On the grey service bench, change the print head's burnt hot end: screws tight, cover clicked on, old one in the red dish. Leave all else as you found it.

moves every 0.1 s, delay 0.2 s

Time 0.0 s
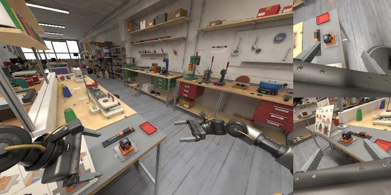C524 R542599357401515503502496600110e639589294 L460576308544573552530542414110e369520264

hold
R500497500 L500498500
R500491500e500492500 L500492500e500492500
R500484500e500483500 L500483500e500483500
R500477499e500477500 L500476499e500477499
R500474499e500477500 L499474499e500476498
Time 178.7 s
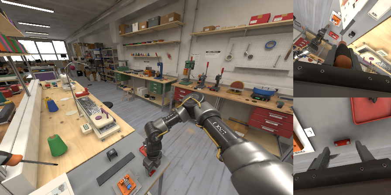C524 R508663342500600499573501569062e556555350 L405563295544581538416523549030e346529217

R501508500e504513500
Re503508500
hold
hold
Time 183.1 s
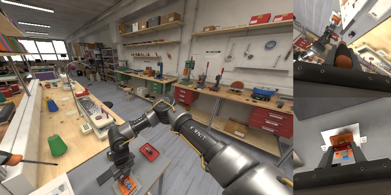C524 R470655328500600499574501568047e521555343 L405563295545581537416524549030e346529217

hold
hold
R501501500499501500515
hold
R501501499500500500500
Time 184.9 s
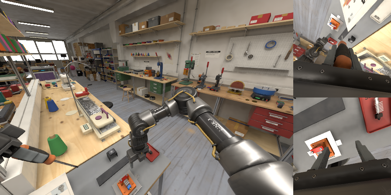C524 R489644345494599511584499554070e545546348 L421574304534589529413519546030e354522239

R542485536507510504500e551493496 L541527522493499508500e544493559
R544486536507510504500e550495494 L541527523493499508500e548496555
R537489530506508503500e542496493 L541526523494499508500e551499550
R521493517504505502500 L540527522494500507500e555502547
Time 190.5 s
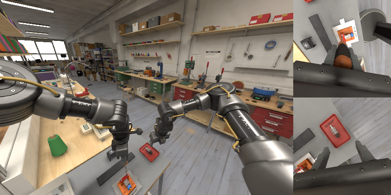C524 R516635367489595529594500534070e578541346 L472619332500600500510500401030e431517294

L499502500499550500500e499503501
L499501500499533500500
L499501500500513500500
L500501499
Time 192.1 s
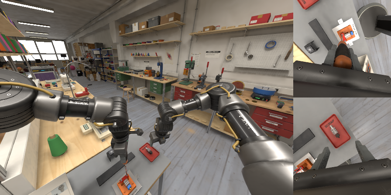C524 R516635367489595529594500534070e578541346 L472617332500600500515500401030e427522296

L501500499500442500500
L500500500501442500500e495511504
L500500500500443500500e499502501
L500500500500443500500
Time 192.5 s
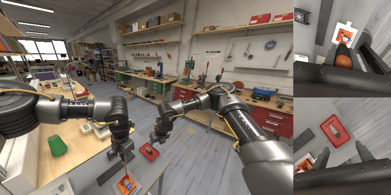C524 R516635367489595529594500534070e578541346 L472617332500600500583500445030e424528298

L500500500500443500500e501499500
L500500499500442500500e502497499
L500499499500443500500e502496499
L500499500500442500500e501500500
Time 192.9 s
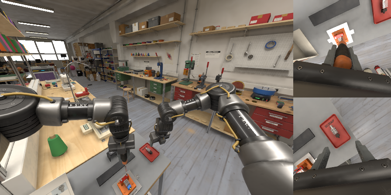C524 R516635367489595529594500534070e578541346 L472618332500600500599500514030e423530299

L500499500500443500500e501499500
L500500500500443500500e501502501
L500500500500443500500e501500500
L500500500500442500500e500501500
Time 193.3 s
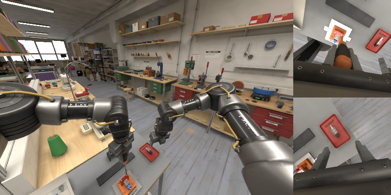C524 R516635367489595529594500534070e578541346 L472618332500600500548500588030e424529298

L500500499500442500500e501499500
L500500499500442500500e499500500
L500500499500442500500e500499500
L499500500500447500500
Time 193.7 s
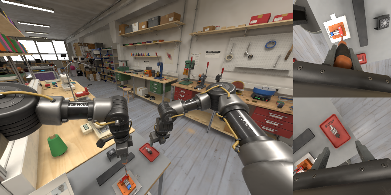C524 R516635367489595529594500534070e578541346 L472618332500600500468500595030e424529298

L500503500500465500500
L500506500500490499500
L500504500500521500500e502497499
L499503500500544500500e505490497
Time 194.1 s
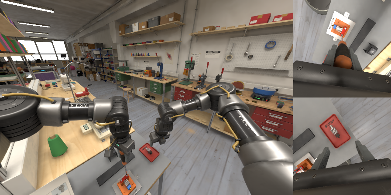C524 R516635367489595529594500534070e578542346 L472619332500600500414500552030e423531299

L500502500500556500500
L500502500500558501500
L500502500500559501500
L500502499500558500500
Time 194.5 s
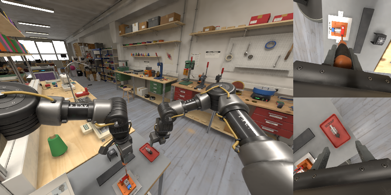C524 R516635367489595529594500534070e578542346 L472619332501600500448500586030e424528298

L499502499500559500500
L500502499500558500500
L500502500500559500500
L500502500500559501500e512486494
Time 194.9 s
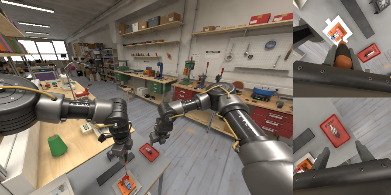C524 R516635367489595529594500534070e578542346 L472619332501600500528500596030e427524297

L500502499500559500500
L500502499501559500500e507493497
L499502499501559500500e503497499
L499502500500560500500e501500500
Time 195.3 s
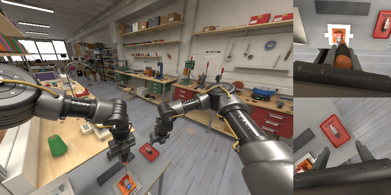C524 R516635367489595529594500534070e578541346 L472619332500600499590500544030e430518295

L499502500500559500500e500502501
L499502500500558500500e501500500
L499502500500558500500e500501501
L500502500500559500500e501501501
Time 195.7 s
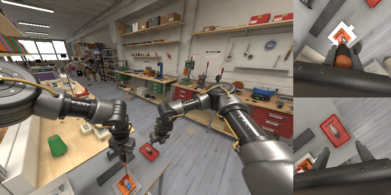C524 R516635367489595529594500534070e578541346 L472619332500600500596500473030e431517294

L500502500500558500500e501502501
L500502500500558500500e500502501
L499502500500559500500e500500500
L499502500500559500500e500501500
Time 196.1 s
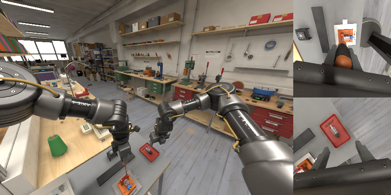C524 R516635367489595529594500534070e578542346 L472619332500600500536500407030e431517294

L499502500500559500500e499502501
L500502500500554500500
L500502500500536500500
hold
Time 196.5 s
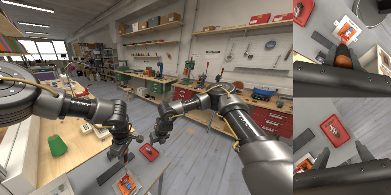C524 R516635367489595529594500534070e578541346 L472619332500600500465500406030e431517294

hold
hold
L499498500
L499495500500497500500
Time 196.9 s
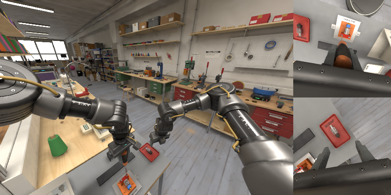C524 R516635367489595529594500534070e578542346 L472619332500600500430500428030e432516294

L500495500500478500500
L500497499500456500500
L500499499500445500500
L500499500500443500500
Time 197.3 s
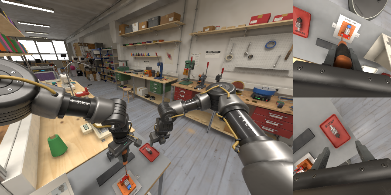C524 R516635367489595529594500534070e578542346 L472618332500600500446500416030e431516293

L500500500500443500500
L500500500500442500500
L500500500500442500500
L500500499500442500500
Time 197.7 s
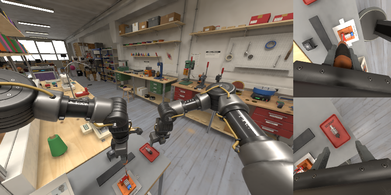C524 R516635367489595529594500534070e578541346 L472618332500600500525500403030e427521296

L500500499500442500500
L500500500500443500500
L500500500499443500500e500505502
L500500500499443500500e502502501
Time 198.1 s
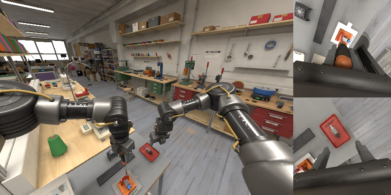C524 R516635367489595529594500534070e578542346 L472618332500600500589500454030e424527298

L501500499500442501500e502499500
L500500499500443501500e501500500
L500499500500443500500e501498499
L500500500500443500500e499501500
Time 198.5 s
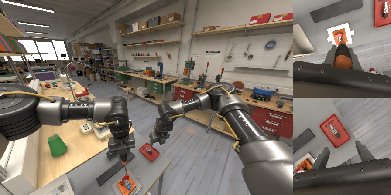C524 R516635367489595529594500534070e578542346 L472618332500600500597500524030e424529299

L500500500500442500500e500500500
L500500500500441500500e500500500
L500499500500443500500e500499500
L500499500500443500500e499500500
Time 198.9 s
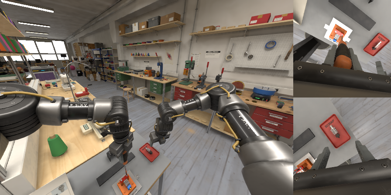C524 R516635367489595529594500534070e578541346 L472618332500600500548500588030e424529299

L500500500500443500500e500500500
L499500499500442500500e500501500
L499500499500442500500e501500500
L500500500500446500500e500500500
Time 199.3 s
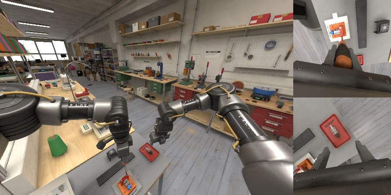C524 R516635367489595529594500534070e578541346 L472618332500600500458500591030e424529299

L500503500500465500500
L500505500500491500500
L500505499500520500500
L500503500500544500500
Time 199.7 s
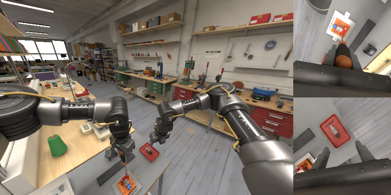C524 R516635367489595529594500534070e578541346 L472619332500600500414500551030e424529299

L500503500500556500500
L500502500500558500500
L500502499500557500500
L500502499500558501500
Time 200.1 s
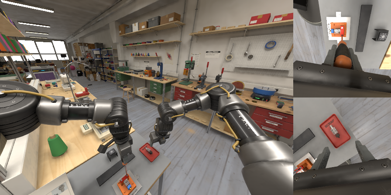C524 R516635367489595529594500534070e578541346 L472619332501600500450500586030e425528298

L500502499500559501500e510486495
L500502500500559500500
L500502500500558500500
L500502499500559500500e511487495
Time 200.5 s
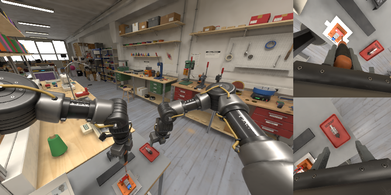C524 R516635367489595529594500534070e578541346 L472619332500600500529500596030e427523297

L500502499500559500500e508491496
R500500500 L500502499500559500500
L499502500500558500500e501500500
L499502500500559500500e500501501
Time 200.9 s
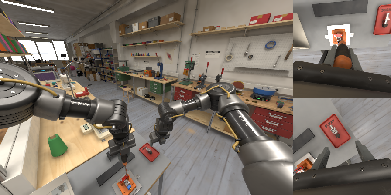C524 R516635367489595529594500534070e578541346 L472619332500600500594500534030e430518295

L499502500500559500500e499502501
L499502500500558500500e500502501
L499502500500559500500e501501500
L499502500500559500500e500502501
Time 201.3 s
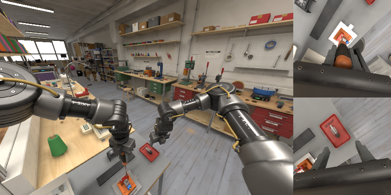C524 R516635367489595529594500534070e578541346 L472619332500600500589500454030e431518294

L499502500500558500500e500500500
L499502500500558500500e501501501
L499502500500558500500e501500500
L500502500500558500500e501501501
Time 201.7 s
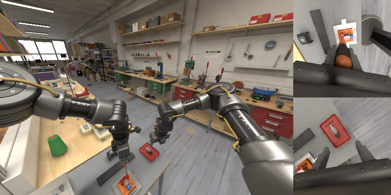C524 R516635367489595529594500534070e578541346 L472619332500600500526499403030e431518294

L500502500500558500500e502500500
L500502500500554500500e500502501
L500502499500535500500
L499502499500515500500
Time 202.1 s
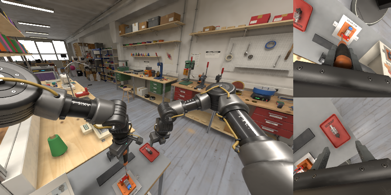C524 R516635367489595529594500534070e578542346 L472619332500600500455500411030e431517294

hold
hold
L500502500
L500500500
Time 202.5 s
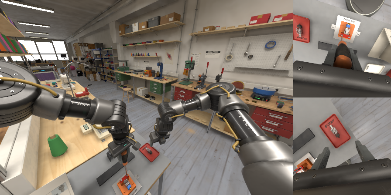C524 R516635367489595529594500534070e578541346 L472619332501600500429500429030e431517294

L500496500
L500494500500487500500
L500495499500465500500
L499499499500449500500
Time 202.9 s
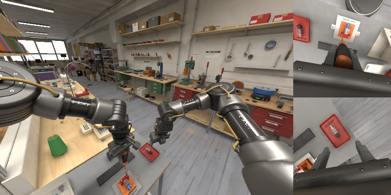C524 R516635367489595528594500534070e578541346 L472619332500600500430500428030e431517294

L500500499500444500500
L500500500500443501500
L500500500500442501500
L500500500500442500500
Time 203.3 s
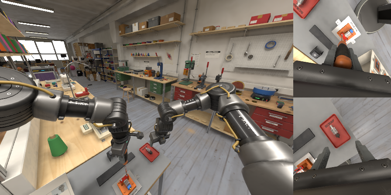C524 R516635367489595529594500534070e578541346 L472618332500600500494500400030e428520295

L500500499500442500500
L500500499500443500500
L500500500500444500500
L500500500500442500500e499504501
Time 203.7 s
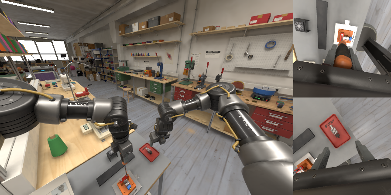C524 R516635367489595529594500534070e578541346 L472618332500600500563500422030e424526298

L500500500500442501500
L501499499500442501500e502499500
L501500499500442500500e500500500
L500500500500443500500e501497499
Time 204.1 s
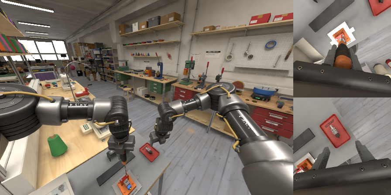C524 R516635367489595528594500534070e578541346 L472618332500600500600500503030e424529298

L500500500500442500500e500500500
L500499500500442500500e501498500
L500500500500442500500e498501500
L500500500500442500500e500500500
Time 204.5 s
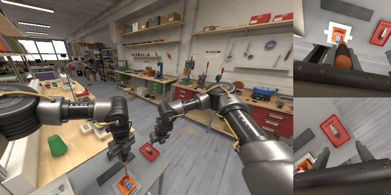C524 R516635367489595529594500534070e578541346 L472618332500600500565500576030e424529299

L500500500500442500500e500503501
L500499500500443500500e501497499
L500500499500443500500
L500499499500443500500e500499500
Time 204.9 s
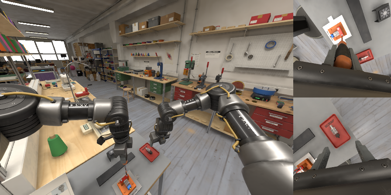C524 R516635367489595529594500534070e578541346 L472618332500600500488500599030e424530299

L500500500500442500500
L499501500500455500500
L499505500500477500500
L500505500500505500500
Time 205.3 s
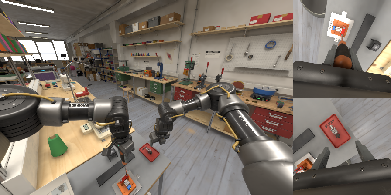C524 R516635367489595529594500534070e578542346 L472618332500600500425500566030e424530299

L500503499500534500500
L500503499500551500500
L500502500500558500500
L500502500500559501500e508487496
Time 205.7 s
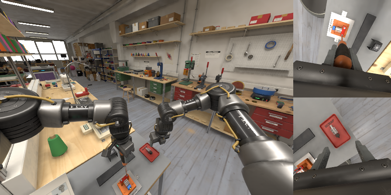C524 R516635367489595529594500534070e578542346 L472620332500600500432500573030e423532300

L500502500500559501500
L500502499500559501500
L499502499500559500500e509486495
L499502499500559500500
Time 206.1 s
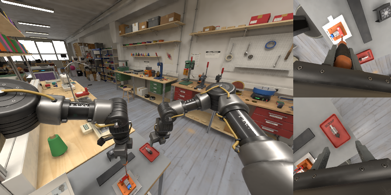C524 R516635367489595529594500534070e578542346 L472619332500600500508500600030e425527298

L499502499500558501500
L500502500500559501500
L499502500500559501500e512487495
L499502500500559501500e508492497
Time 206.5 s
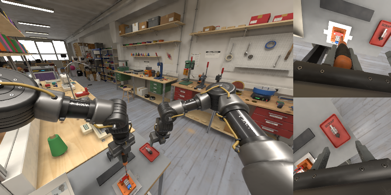C524 R516635367489595529594500534070e578541346 L472619332501600500579499561030e428521296

L499502499500559500500
L499502500500558500500e501500500
L499502500500559500500e500501500
L499502500500559500500e501501500
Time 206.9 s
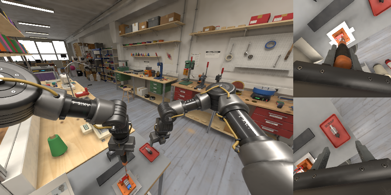C524 R516635367489595529594500534070e578542346 L472619332500600500599499483030e431518294

L499502500500558500500e500501501
L500502500500558500500e501501501
L499502500500559500500e500502501
L499502500500559500500e498503501
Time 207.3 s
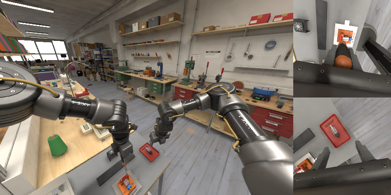C524 R516635367489595529594500534070e578541346 L472619332500600500563500422030e431517294

L499502500500558500500e499502501
L500502500500558500500e502500500
L500502500500559500500e501501501
L500502500500547500500
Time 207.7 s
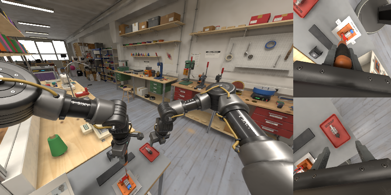C524 R516635367489595529594500534070e578541346 L472619332500600500475500403030e431518294

L500502500500525500500
hold
hold
hold
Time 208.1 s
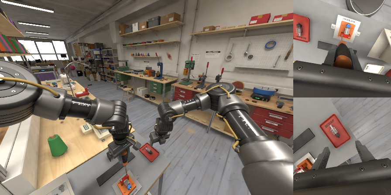C524 R516635367489595529594500534070e578542346 L472620332500600500430500429030e431517294

L500498500
L499495500499497500500
L499494500499477500500
L500497500500456500500
L500499499501445500500
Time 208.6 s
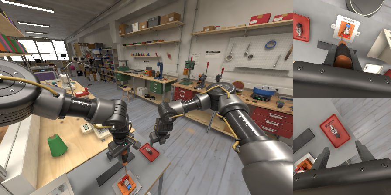C524 R516635367489595528594500534070e578542346 L472618332500600499433499426030e432517293

L500500499500443500500
L500500500500442500500
L500500500500442500500
L500500499500442501500
